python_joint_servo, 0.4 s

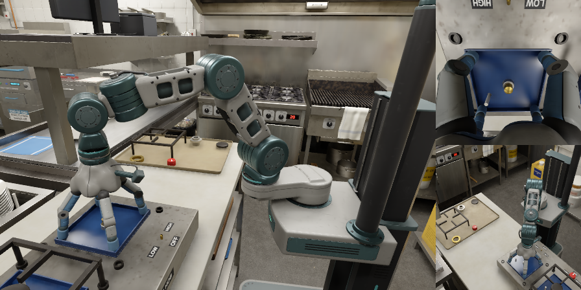R joints -19 -15 26 82 1 71 -5, 580 293 996, 2 0 -100, 79 62 1, 156, tips 0 -87 158, 87 0 158, 0 88 158, -88 0 158. Torso joints 582. Base. Camera 269 750 1400, 10 -92 -39, -99 -12 2
arm.servo_j([-0.329, -0.261, 0.456, 1.434, 0.019, 1.237, -0.094])
arm.gripper.move(0.156)
arm.move_thumb(0.000, -0.087, 0.158)
arm.move_index(0.087, 0.000, 0.158)
arm.move_middle(0.000, 0.088, 0.158)
arm.move_ring(-0.088, 0.000, 0.158)
torso.move(0.582)
base.move(0.000, 0.000, 0.000)

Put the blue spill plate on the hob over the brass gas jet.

arm.servo_j([-0.330, -0.260, 0.458, 1.425, 0.021, 1.246, -0.095])
arm.gripper.move(0.109)
arm.move_thumb(0.000, -0.069, 0.162)
arm.move_index(0.059, 0.000, 0.163)
arm.move_middle(0.000, 0.058, 0.162)
arm.move_ring(-0.058, 0.000, 0.162)
